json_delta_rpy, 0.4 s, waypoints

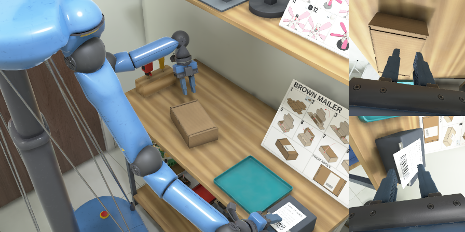R 464 -638 93, 86 11 -50, 50 7 87, 40. L 545 62 134, -3 -34 -94, 99 -10 0, 28. Base. Camera -145 -1256 1282, 32 69 -65, 89 -46 -5

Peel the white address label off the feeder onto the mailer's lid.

{"right": {"position": {"x": 5.4, "y": 1.2, "z": -2.3}, "rotation": {"roll": 0.0, "pitch": 0.0, "yaw": -0.5}}, "left": {"position": {"x": -0.2, "y": 0.0, "z": 0.1}}, "base": {"forward": 0.1, "left": 0.0, "turn_left": 0.0}}
